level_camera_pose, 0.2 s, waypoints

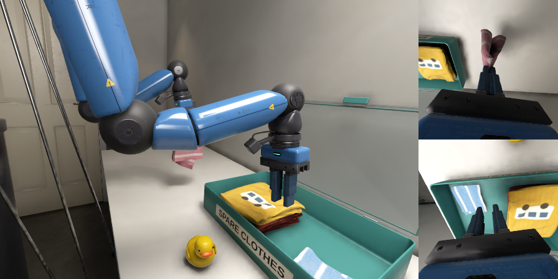R 184 223 416, 8 99 -8, -57 12 81, 22. L -79 143 763, 17 98 7, -38 0 92, 3. Base. Camera 1169, 1 22 97, 100 -6 0
R546556354508599492443512581022 L480536441517598507462500592003 B500500500

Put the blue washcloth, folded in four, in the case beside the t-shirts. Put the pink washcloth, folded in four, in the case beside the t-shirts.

R542555354509599494436510576022 L478537434516599507459500591005
